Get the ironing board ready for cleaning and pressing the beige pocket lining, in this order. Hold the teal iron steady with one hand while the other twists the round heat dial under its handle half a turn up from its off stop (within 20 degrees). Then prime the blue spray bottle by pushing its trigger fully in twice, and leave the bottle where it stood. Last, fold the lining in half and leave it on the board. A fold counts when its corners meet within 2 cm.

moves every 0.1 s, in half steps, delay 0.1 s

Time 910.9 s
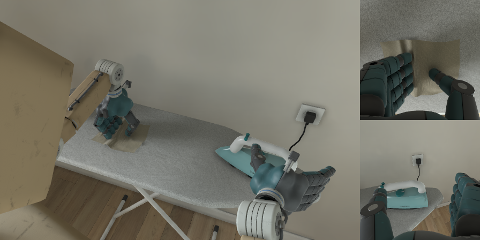C544 R576655367552537577581506442156t500403680i543593684m514593684r486593684l457593684e529669243 L446699443500600500594500466036t500534680i543472683m514472683r486472683l457472683e409640369

L496506496i500504500m500504500r500504500l500504500
Lt500496500i500504500m500504500r500504500l500504500
Li500504500m500504500r500504500l500504500
L496504496t500496500i500504500m500504500r500504500l500504500
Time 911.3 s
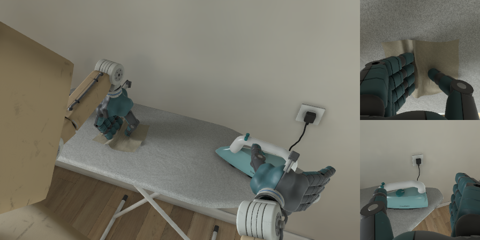C544 R576655367552537577581506442156t500403680i543593684m514593684r486593684l457593684e529669243 L446699443500600500594500466031t500533680i543476683m514476683r486476683l457476683e409640369

Li500504500m500504500r500504500l500504500
Lt500496500i500504500m500504500r500504500l500504500
L496506496i500504500m500504500r500504500l500504500
Lt500496500i500504500m500504500r500504500l500504500
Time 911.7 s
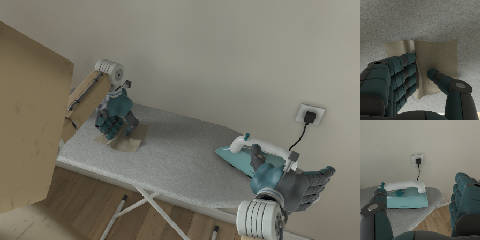C544 R576655367552537577581506442156t500403680i543593684m514593684r486593684l457593684e529669243 L446699443500600500594500466024t500530680i543480683m514480683r486480683l457480683e409640369

Li500504500m500504500r500504500l500504500
Lt500496500i500505500m500505500r500505500l500505500
Lt500496500
L495504497t500501500i500505500m500505500r500505500l500505500
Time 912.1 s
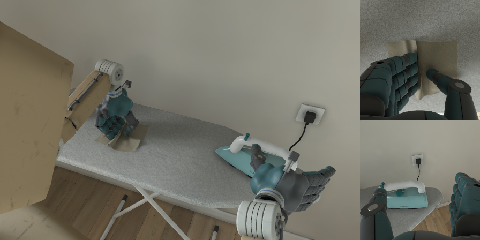C544 R576655367552537577581506442156t500403680i543593684m514593684r486593684l457593684e529669243 L446699443500600500594500466018t500529680i543485683m514485683r486485683l457485683e409640369

Li500505500m500505500r500505500l500505500
L495506497
Li500505500m500505500r500505500l500505500
Li500505500m500505500r500505500l500505500
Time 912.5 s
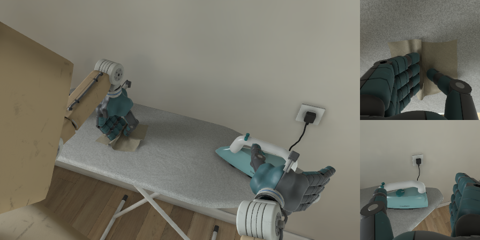C544 R575655367552537577582506442156t500403680i543593684m514593684r486593684l457593684e529669243 L446699443500600500594500466015t500530680i543489683m514489683r486489683l457489683e409640369

Li500505500m500505500r500505500l500505500
Lt500501500i500505500m500505500r500505500l500505500
Lt500498500i500501500m500501500r500501500l500501500
Lt500491498i500503499m500503499r500503499l500503499
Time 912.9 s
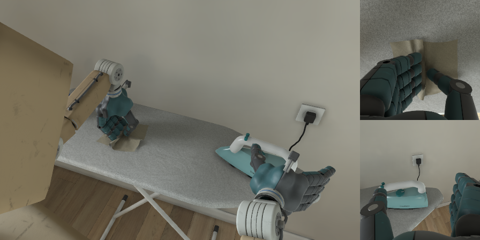C544 R576655367552537577582506442156t500403680i543593684m514593684r486593684l457593684e529669243 L446699443500600500594500466010t500531680i543494683m514494683r486494683l457494683e409640369

Lt500484495i500505497m500505497r500505497l500505497
L497504496t500482494i500506497m500506497r500506497l500506497
Lt500485495i500506498m500506498r500506498l500506498
hold
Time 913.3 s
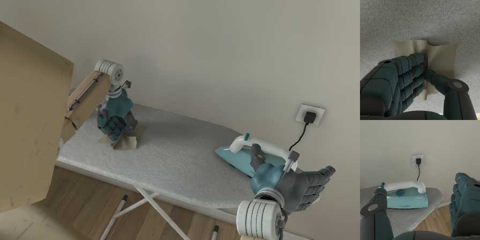C544 R576655367552537577582506442156t500403680i543593684m514593684r486593684l457593684e529669243 L445699443500600500594500466000t500518676i543499681m514499681r486499681l457499681e409640369

Li500504499m500504499r500504499l500504499
Lt500492498
hold
L497494496i500504499m500504499r500504499l500504499
L498486495
L500476496t500491497i500505498m500505498r500505498l500505498
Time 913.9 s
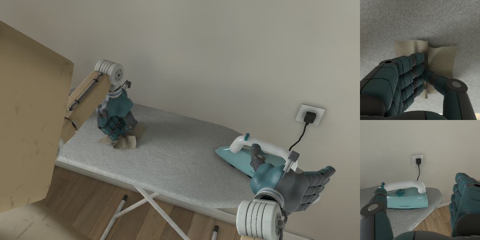C544 R576655367552537577581506442156t500403680i543593684m514593684r486593684l457593684e529669243 L445699443500600500594500466000t500518677i543499682m514499682r486499682l457499682e409640368

L499460497499500497500
L496448498498500495500
L494444499496500489500
L494446499495500484500
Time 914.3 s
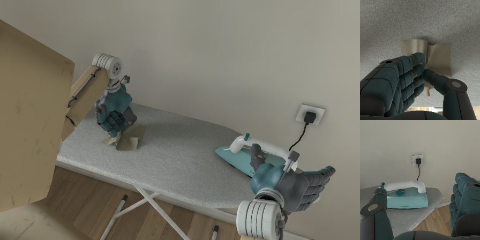C544 R576655367552537577582506442156t500403680i543593684m514593684r486593684l457593684e529669243 L446690443503600499594497466000t500518677i543499682m514499682r486499682l457499682e407639370

L494446499494500481500
L494448499494500481500
L494456499493500483500
L495468497495500487500
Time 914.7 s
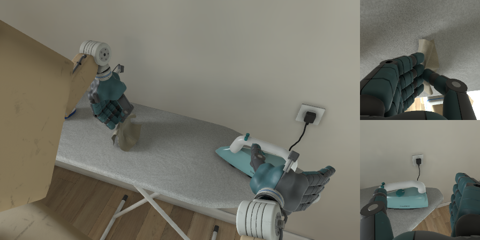C544 R575655367552537577582506442156t500403680i543593684m514593684r486593684l457593684e529669243 L445680443516599495593484467000t500518677i543499682m514499682r486499682l457499682e400635374

L496482498
hold
L499496497498500499500
hold
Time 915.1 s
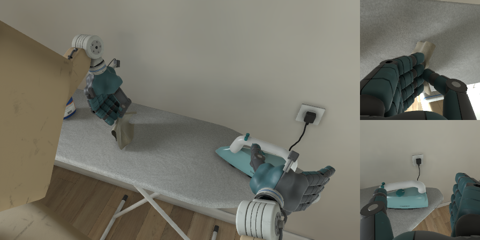C544 R575655367552537577582506442156t500403680i543593684m514593684r486593684l457593684e529669243 L445677443520598493592479467000t500518677i543499682m514499682r486499682l457499682e399635374

hold
hold
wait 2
L513502493502500501500
L529508487501500503500
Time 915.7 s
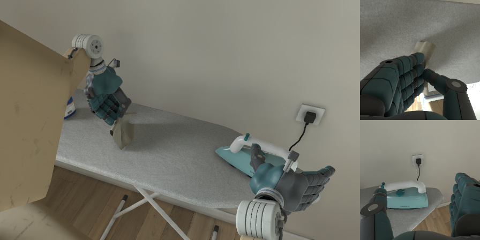C544 R575654367552537577582505442156t500403680i543593684m514593684r486593684l457593684e529669243 L445677443520598493592479467000t500518677i543499682m514499682r486499682l457499682e399635374

L542514483501500503500
L546516483502500505500
L545522482504500506500
L543524481504500506500
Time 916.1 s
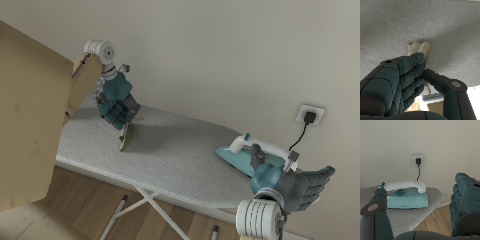C544 R576655367552537577581506442156t500403680i543593684m514593684r486593684l457593684e529669243 L455682440516598494593483467000t500518677i543499682m514499682r486499682l457499682e407637372

L538530481503500508500
L539532484503500508500
L538534486504500511500
L537532485505500512500
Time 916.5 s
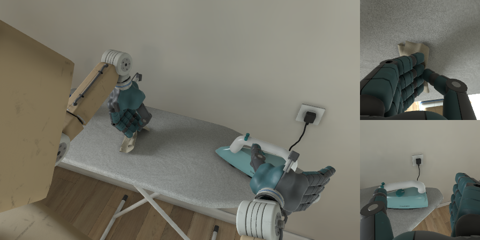C544 R576655367552537577581506442156t500403680i543593684m514593684r486593684l457593684e529669243 L464689437510599496594490467000t500518677i543499682m514499682r486499682l457499682e416638368

L534530486506500510500
L531528486504500509500
L526520488503500508500
L521512490504500506500
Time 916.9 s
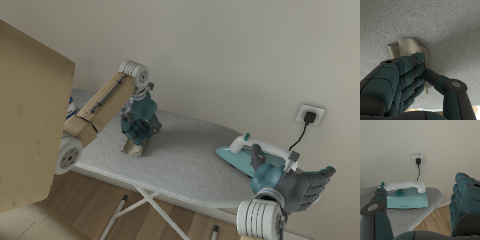C544 R576655367552537577581506442156t500403680i543593684m514593684r486593684l457593684e529669243 L471696434502600499594498466000t500518677i543499682m514499682r486499682l457499682e424638365

L511504492503500504500
L500500496
hold
hold
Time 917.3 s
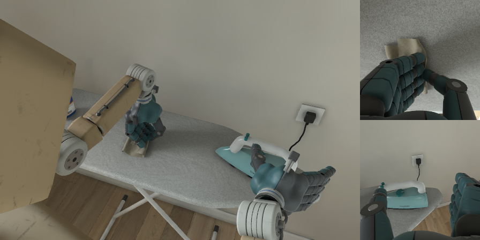C544 R576655367552537577581506442156t500403680i543593684m514593684r486593684l457593684e529669243 L472697433500600500594500466000t500518677i543499682m514499682r486499682l457499682e426638364

hold
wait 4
L497498496t500493498i500501499m500501499r500501499l500501499
L499500497t500503501i500488501m500493500r500493500l500488501
L502500496t500515503i500479501m500475503r500475503l500479501
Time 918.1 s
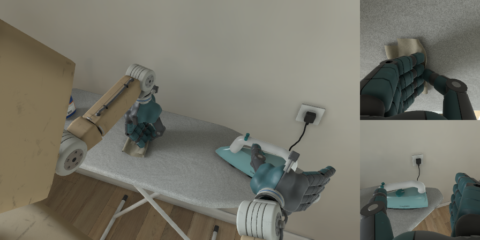C544 R576655367552537577581506442156t500403680i543593684m514593684r486593684l457593684e529669243 L472697433500600500594500466000t500517677i543499682m514499682r486499682l457499682e426638364

Lt500519503i500474501m500469503r500469503l500474501
L500496496m500478501r500477501
L500496496i500485500m500485500r500485500l500485500
L500496496
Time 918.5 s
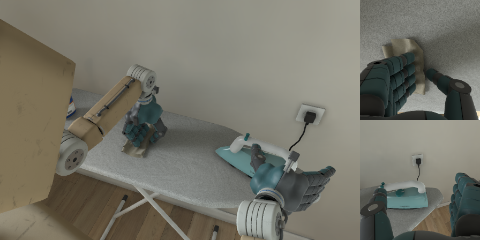C544 R576655367552537577581506442156t500403680i543593684m514593684r486593684l457593684e529669243 L473697433500600500594500466034t500532680i543472684m514472684r486472684l457472684e427638364

L502496496
L502496496
L502496496
L502494496
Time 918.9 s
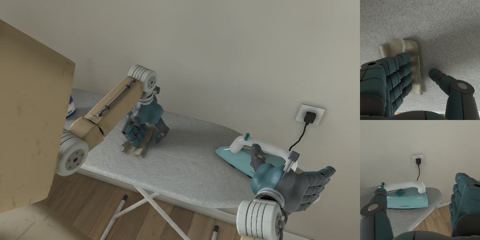C544 R576655367552537577581506442156t500403680i543593684m514593684r486593684l457593684e529669243 L474697433500600500594500466043t500535680i543467684m514467684r486467684l457467684e427638364

L502492496
L499486497
L499478497
L499468497
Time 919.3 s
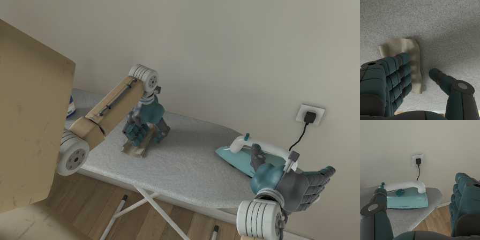C544 R576655367552537577581506442156t500403680i543593684m514593684r486593684l457593684e529669243 L475696433500600500594500466043t500536680i543467684m514467684r486467684l457467684e428637364

L497460496498500499500
L496452498496500489500
L494450499494500481500
L492468498495500484500
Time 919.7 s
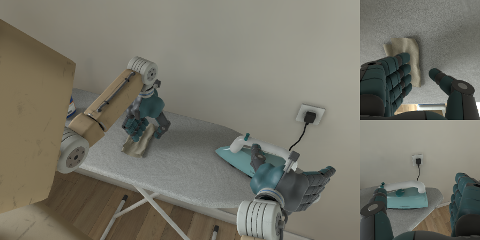C544 R576655367552537577582506442156t500403680i543593684m514593684r486593684l457593684e529669243 L475687433505600499594495466043t500536680i543467684m514467684r486467684l457467684e425637366

L495486497
L500496496498500499500
hold
hold
